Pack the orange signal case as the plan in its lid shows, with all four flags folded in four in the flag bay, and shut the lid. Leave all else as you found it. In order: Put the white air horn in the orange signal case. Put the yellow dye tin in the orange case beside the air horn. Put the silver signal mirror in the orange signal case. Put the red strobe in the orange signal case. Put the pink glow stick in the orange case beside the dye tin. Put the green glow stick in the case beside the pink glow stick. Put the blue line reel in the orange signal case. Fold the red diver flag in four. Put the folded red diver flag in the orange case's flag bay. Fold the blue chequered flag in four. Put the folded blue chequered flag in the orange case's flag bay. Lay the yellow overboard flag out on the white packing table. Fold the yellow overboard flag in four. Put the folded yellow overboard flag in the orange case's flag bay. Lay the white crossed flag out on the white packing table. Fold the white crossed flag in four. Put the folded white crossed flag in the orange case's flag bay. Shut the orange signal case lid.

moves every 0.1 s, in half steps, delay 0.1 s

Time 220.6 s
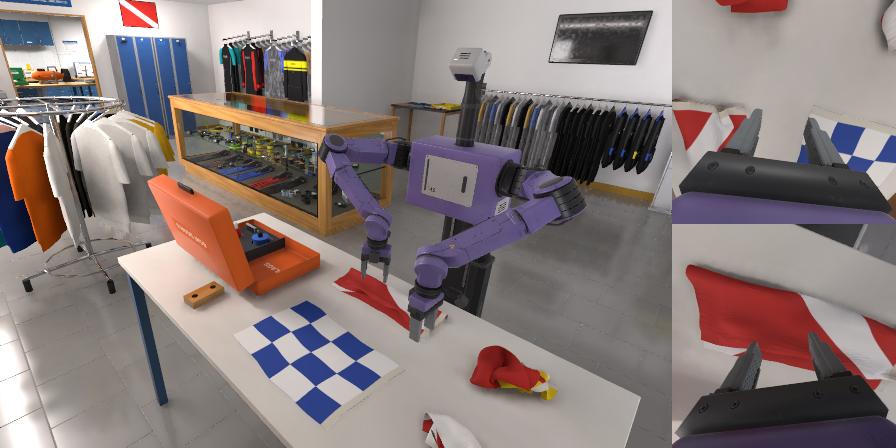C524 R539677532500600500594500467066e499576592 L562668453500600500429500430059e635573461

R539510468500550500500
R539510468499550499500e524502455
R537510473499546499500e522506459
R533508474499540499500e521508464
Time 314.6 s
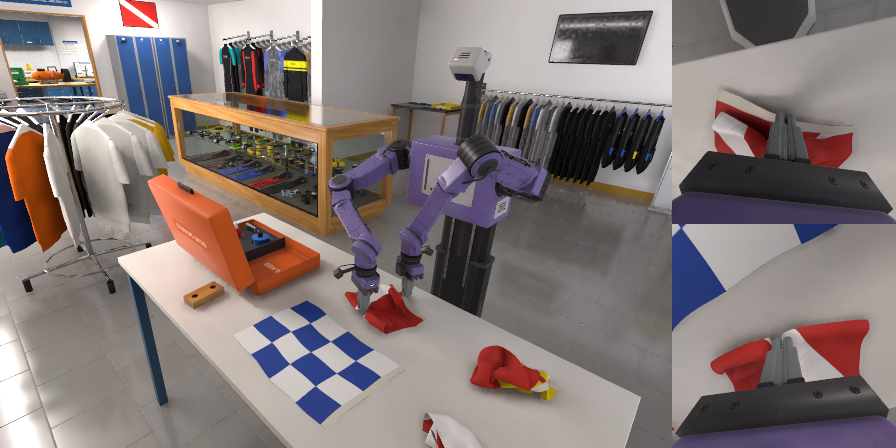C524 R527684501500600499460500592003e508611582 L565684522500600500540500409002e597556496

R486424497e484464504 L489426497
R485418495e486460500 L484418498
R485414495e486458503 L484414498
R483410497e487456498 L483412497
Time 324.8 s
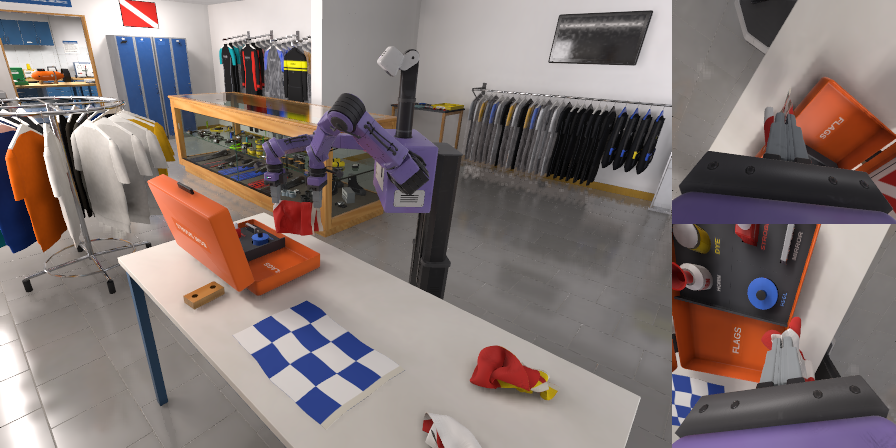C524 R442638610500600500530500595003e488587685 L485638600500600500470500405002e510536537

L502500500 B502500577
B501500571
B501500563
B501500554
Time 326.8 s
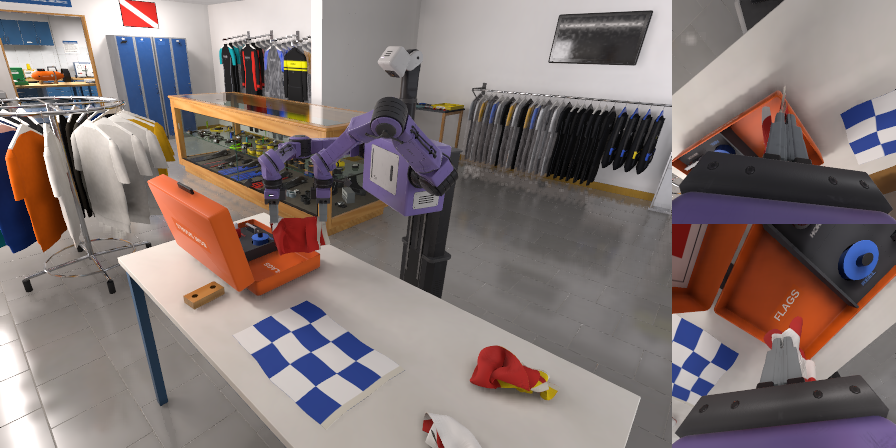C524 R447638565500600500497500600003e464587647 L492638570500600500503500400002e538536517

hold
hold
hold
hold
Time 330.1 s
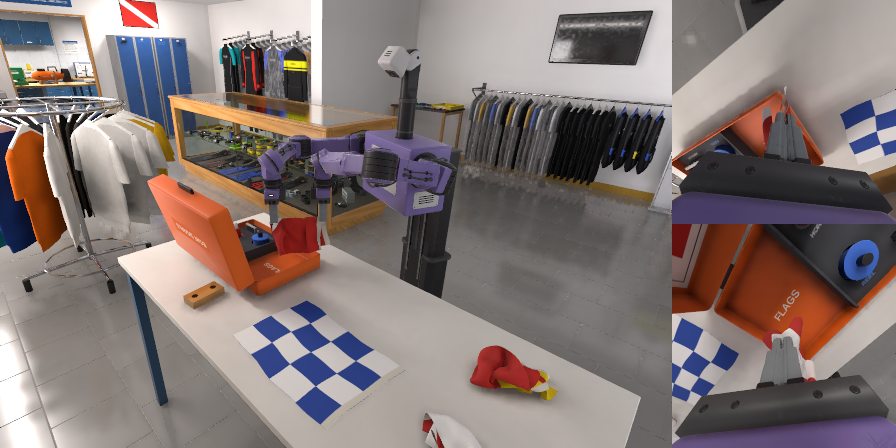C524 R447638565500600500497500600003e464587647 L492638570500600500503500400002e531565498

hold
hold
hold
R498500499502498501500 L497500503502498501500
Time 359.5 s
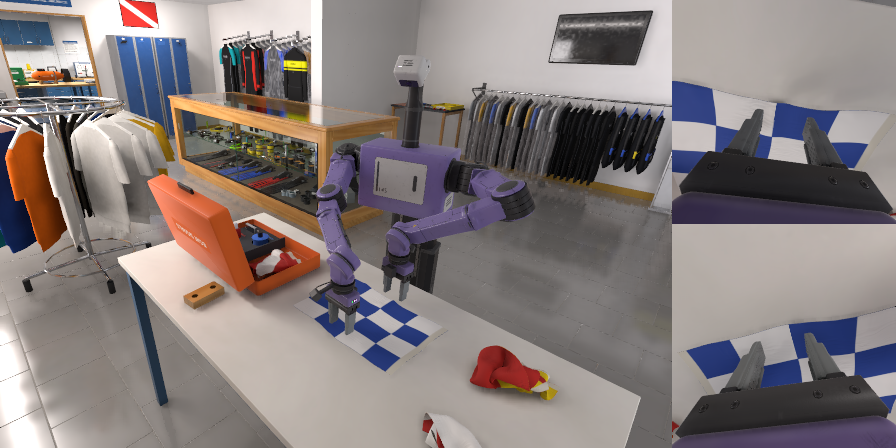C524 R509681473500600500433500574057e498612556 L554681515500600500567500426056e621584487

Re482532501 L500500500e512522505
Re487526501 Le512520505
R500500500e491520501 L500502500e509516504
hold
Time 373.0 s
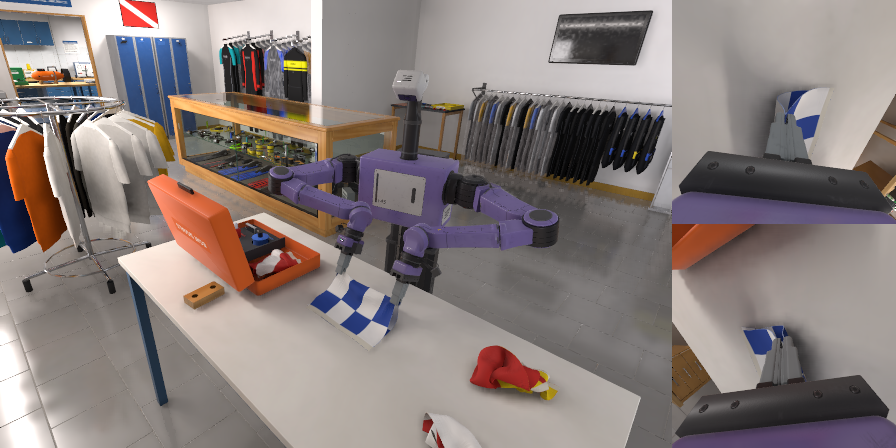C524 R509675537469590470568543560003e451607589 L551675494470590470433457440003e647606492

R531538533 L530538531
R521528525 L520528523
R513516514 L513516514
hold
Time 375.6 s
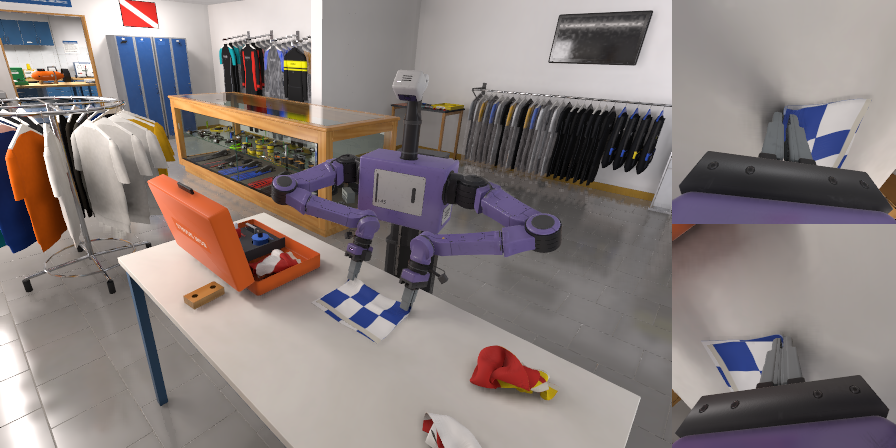C524 R519687548477595477570533563003e454614585 L562687504477594477430467437004e651610494

R501496502500500500520e499506503 L502496503500500500519
R505494504502500499500 L505494504502500499500
R506492506501500497503 L506492506503500498503
R508490509504500495500 L510490508504500495500
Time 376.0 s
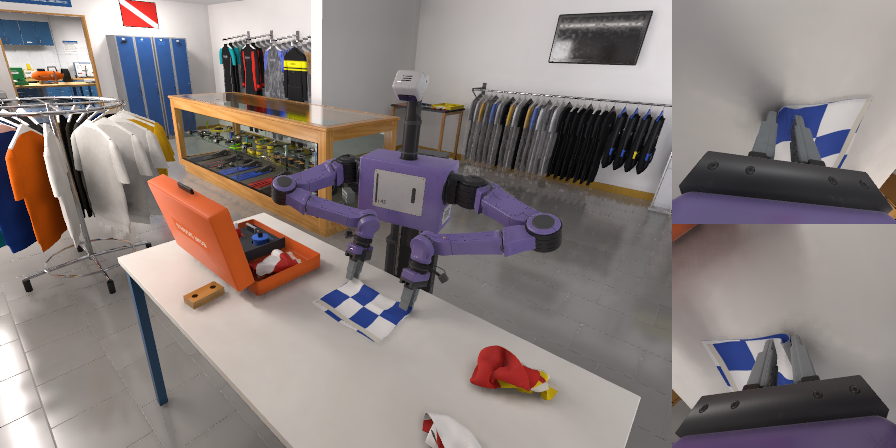C524 R519686548477595477570532563026e454614586 L562686505477594477430467437026e652610494

R512488512506500494500 L512486512506500494500
R514484515508500493500 L513482513507500491500
R516478516509500492500 L514478515508500490500
R516472516510500489500 L515474517510500489500
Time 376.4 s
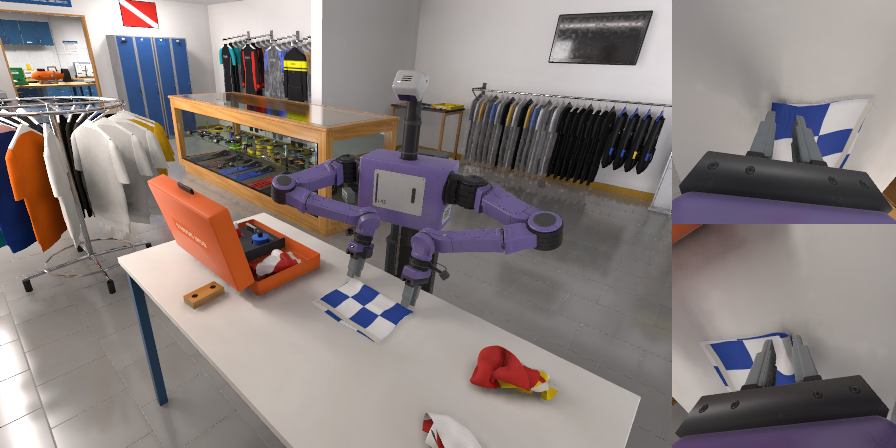C524 R521684550480596480571528564026e454614586 L564684506480596480429472436026e652609494

R515466514513500487500 L514466515513500487500
R511458510516498484500 L514460515517500485500
R507454505518496483504e484484524 L510454513518496483504
R497452495517488485500 L505454513517490485500e485476490
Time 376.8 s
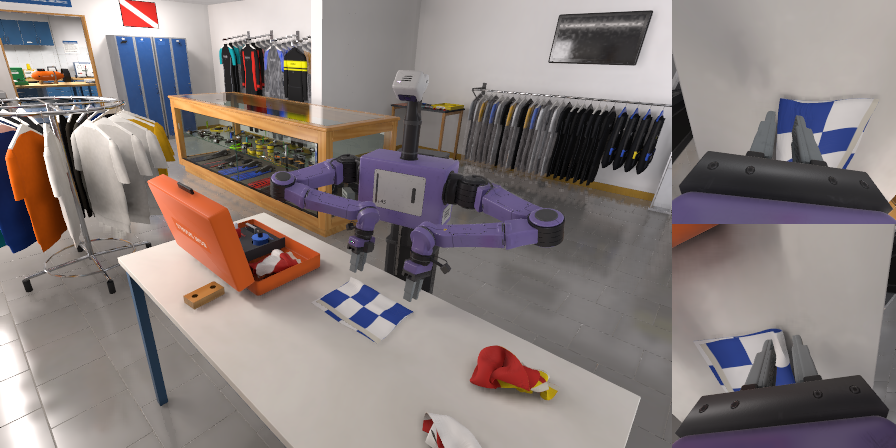C524 R523679552487598487573519566027e453611587 L566679509486598486427481434026e652606494

R489456481515480486505 L501458513515482486509
R477464465513468490500 L496468514513472490500
R469470451510460494506 L494474513510464494514
R461474442509452495500 L490480515509458495500
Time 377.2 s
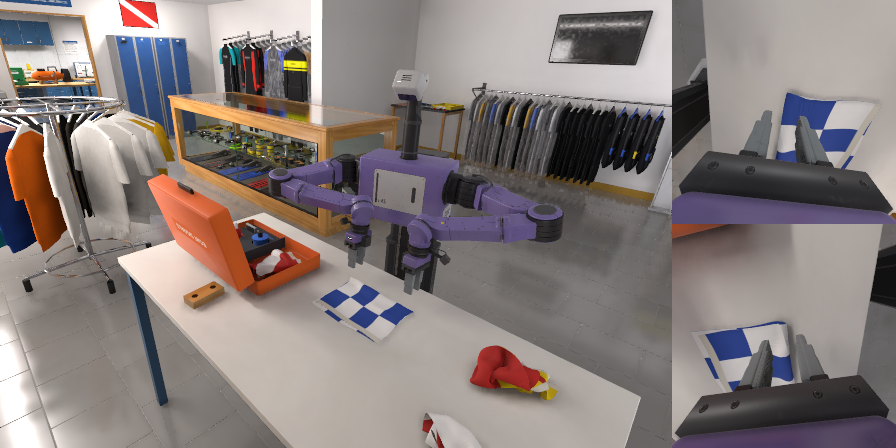C524 R522672549495600494566508575041e451609591 L566672511494600493433491426041e650602493

R455476436507448496506e494506513 L489482516507454496505
R454478434505446497500e499508505 L490484518507452496500
R453480435505444497505e499510503 L490486518505450497506
R454482434505444497500e502510496 L488486519505452497500
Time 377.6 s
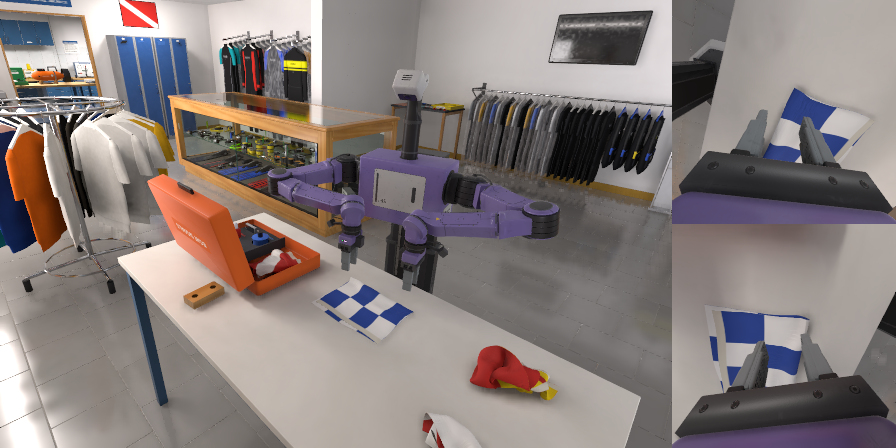C524 R515668539498600497543504590052e450609593 L565670513498600496453495412052e645599491

R458482432503444498503e506508490 L487488517506450499503
R464486431503446498500e513512479 L483490519506450499500
R471492431503446501500e518516471 L481496518504450500500
R484500428502448499500 L475500521502448499500
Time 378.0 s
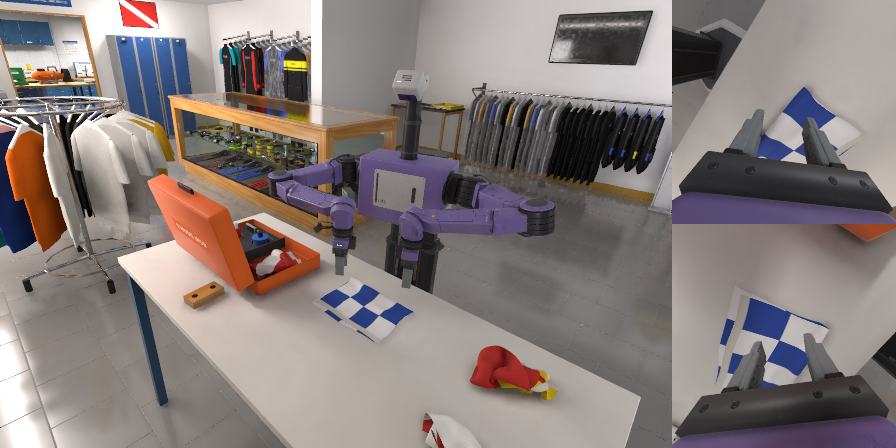C524 R508666529500600499515501599055e451610591 L563668516499600499478499402055e641597490

R491508429500448500500 L473506521502448499500
R499514427500450500500 L470510524502446499500e452494489
R500516426498450501500 L468512524501446502500
R505516425498450501500 L468512524501446502500
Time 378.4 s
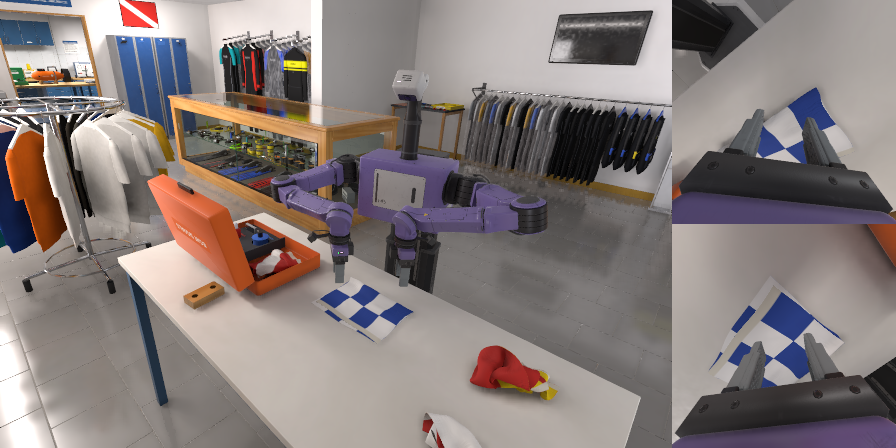C524 R506667518500600501487499599055e454613585 L559669519500600499506499400055e635595488

R505516425498450501500e541526455 L468512524501444502500
R505518425498450501500e545528455 L468512524500444500500
R503518426498450501500e548528456 L468512524500444500500
R504518424497450499500e549524457 L468512524500446500500
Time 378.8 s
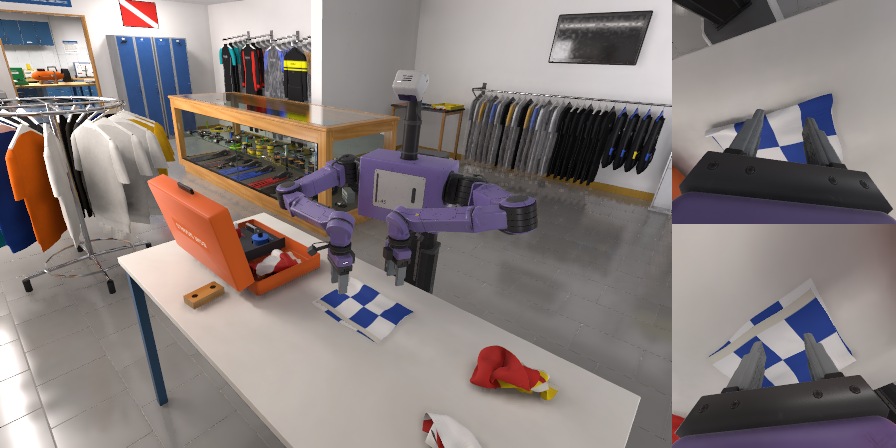C524 R507670506500600501461499592055e461617578 L554671523500600500535500406055e627594487

R503518426497450499500e551518456 L468512524500446500500
R504516432497454499500e549520462 L471510522501450502500
R505514441498460501500 L474508520500456500500
R504510456498470501500 L481506516501466502500
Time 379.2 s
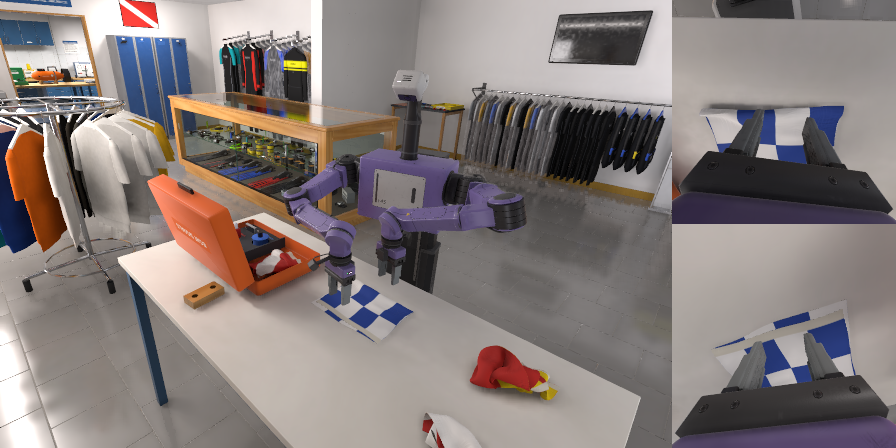C524 R507672495501600501439500579055e468620571 L549673526500600500560500420055e619592487

R502508468498478501500 L485506511500476500500
R501504481
R501502490 L495502503
hold
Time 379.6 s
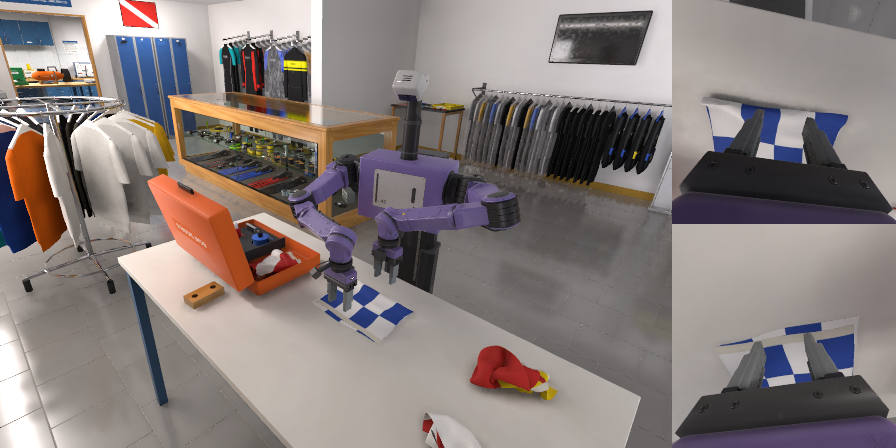C524 R507674490500600500430500571055e473621567 L547673528500600500570500429055e615591488

hold
hold
R500506500 L500506500
R500512500 L497512499
R500528500 L494526497e494522497
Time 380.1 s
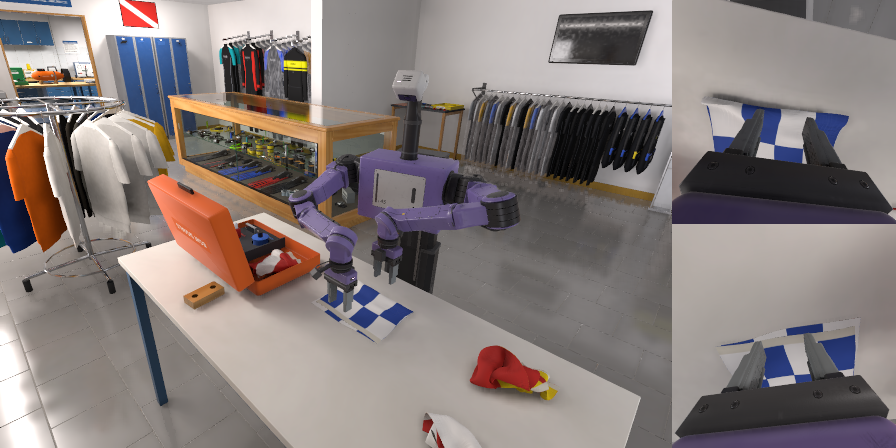C524 R507674490500600500430500571055e474621567 L546674528500600500570500429055e614591488

R500540500 L490540494500498500500
R501554502 L489554493
R501560502 L488560491
R501558502e510530506 L488558491498498501500
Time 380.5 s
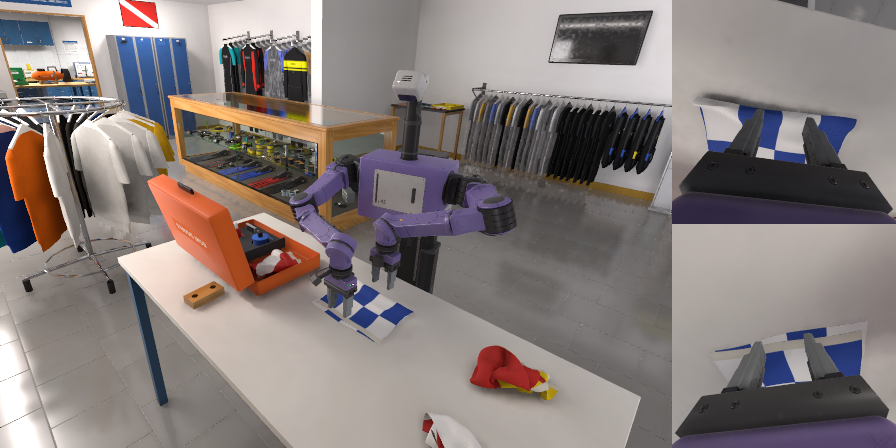C524 R507680490500600500430500571055e474623567 L545680527501600500571500429055e613595487

R501552502e512530505 L489552493e486536499
R500542500 L493542495
R500532500 L495532499
R500522500 L497522499
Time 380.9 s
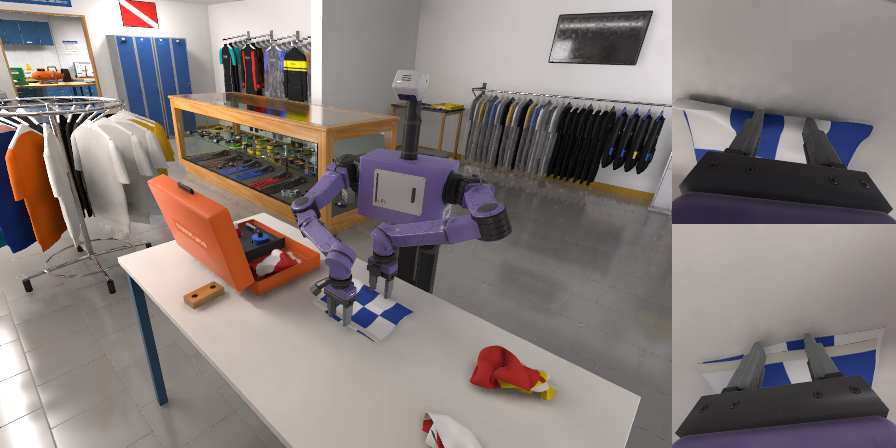C524 R507688490500600500430500571055e476628568 L543688526500600499571499430055e610600487

R501516502 L498516501
R501512502 L500512500
R500508500
R500508500
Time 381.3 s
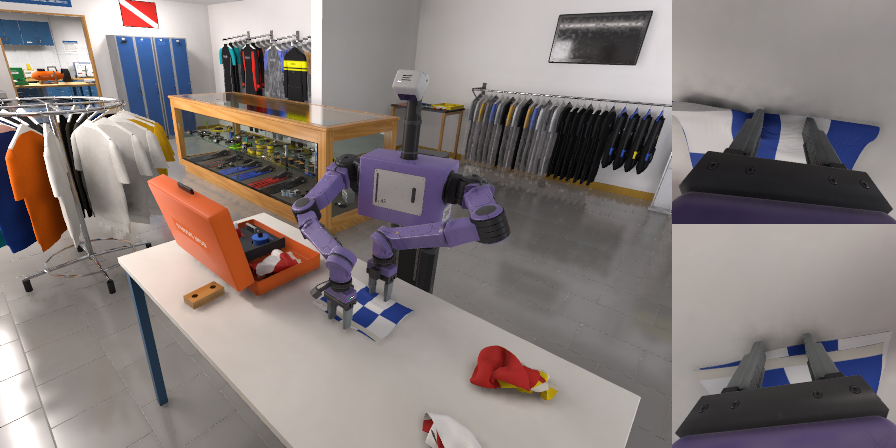C524 R508690490500600500430500571055e477629568 L543690526500600499571500430055e609602487

hold
L500508500502500499500
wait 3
R500508500500500500490 L500508500502500499490
R500508500500500500490 L500508500502500499490
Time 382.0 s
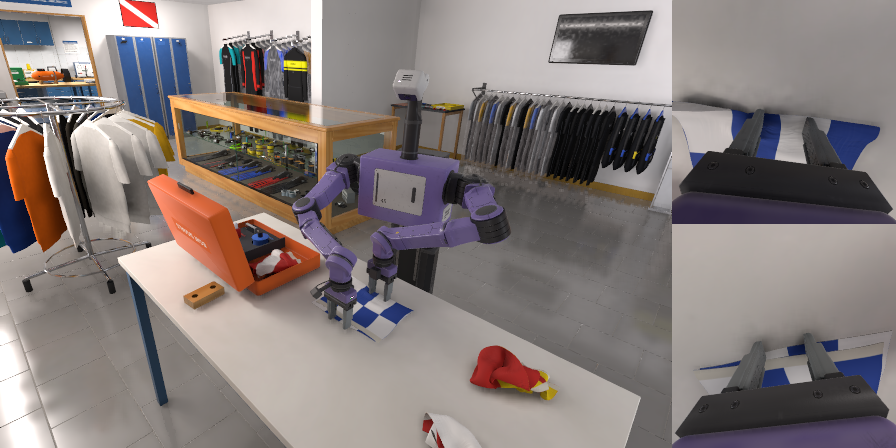C524 R508690490500600500430500571055e477629568 L543690526500600499571500430053e609602487

R500508500500500500496 L502508499500500500496
hold
R497508499500500500490 L502508499500500500490
R497508499500500500490 L502508499502500499490
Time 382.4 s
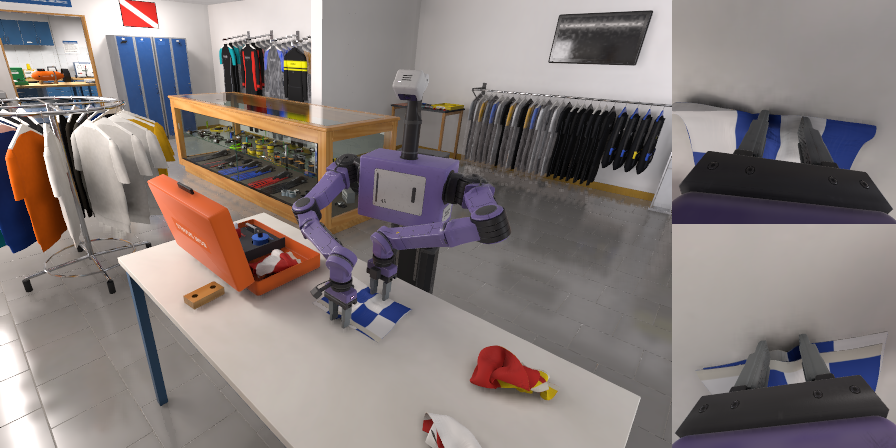C524 R508690490500600500430500571033e477629568 L543690526499600499571500430034e609602487

R497508499500500500496 L502508499501500497495
hold
R499508498500500500490 L502508499502500499490
R499508498500500500490 L502508499502500499490
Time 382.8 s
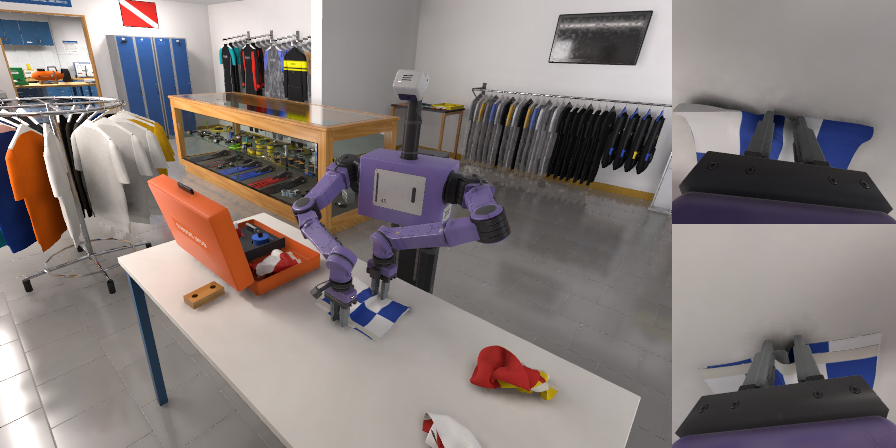C524 R508690490500600500430500571020e477629568 L543690527500600499571500430020e609602487

R499508498500500500496 L501508497502500499495
hold
hold
hold
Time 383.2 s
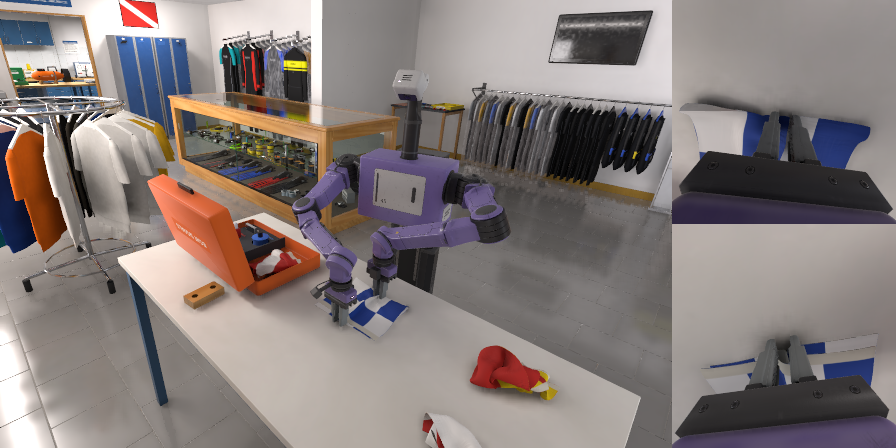C524 R508690490500600500430500571016e477629568 L543690527500600500571500430016e609602487

R497508499500500500492 L502508499500498500492
R497506499500500500492 L502506499500498500492
L502504499500500500494
R499504498 L502504499502500499494
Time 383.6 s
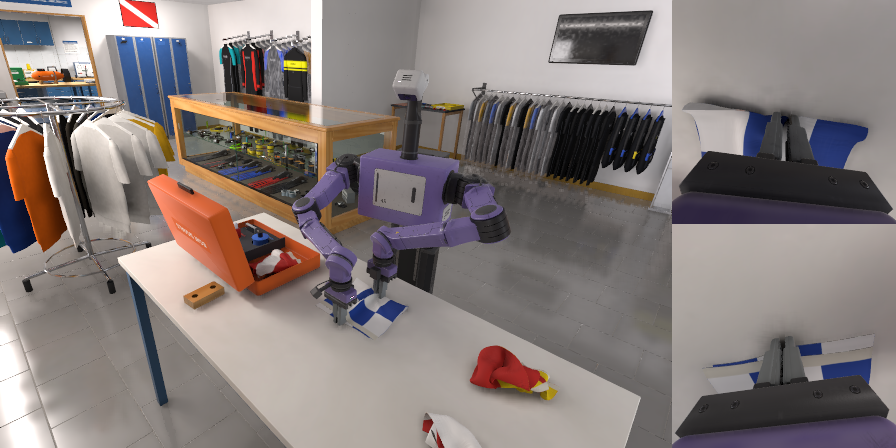C524 R508690490500600500430500571007e477629568 L543690527499600499572500430009e609602487

R499502498 L502502499502500499495
L502502499502500499495
R499502498500500500495
hold
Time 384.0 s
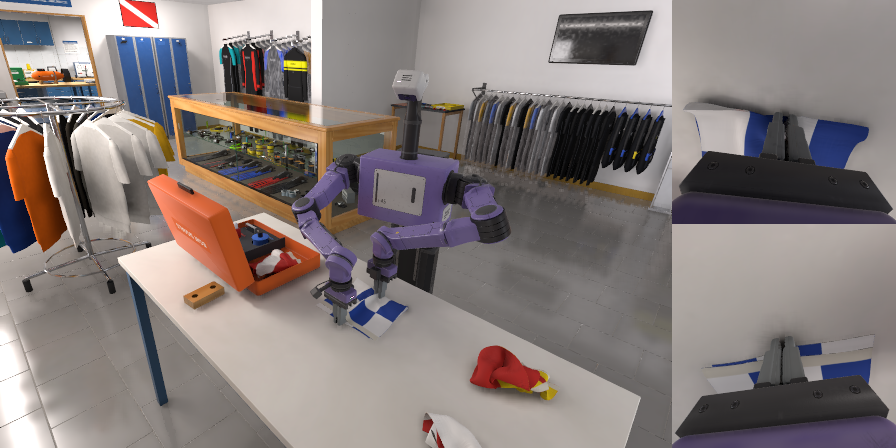C524 R508690490500600500430500571003e476629568 L543690526499600500571500430008e609601487

hold
hold
hold
R498496501 L502496499
R498488501 L500488500
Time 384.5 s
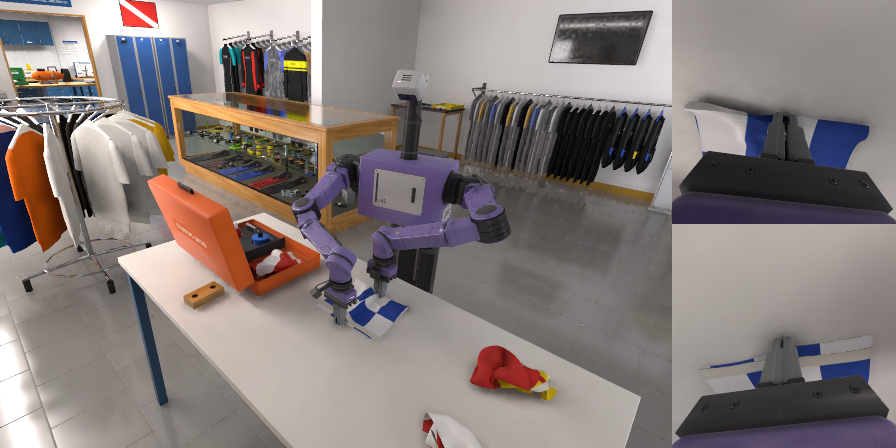C524 R508690490500600500430501571003e476629568 L543690526500600500571500430007e609601487

R500474500 L500474500e503486501
R500458500 L500460500e505482501
R502444499 L500446500e510472501
R500434500 L501434502e513462502
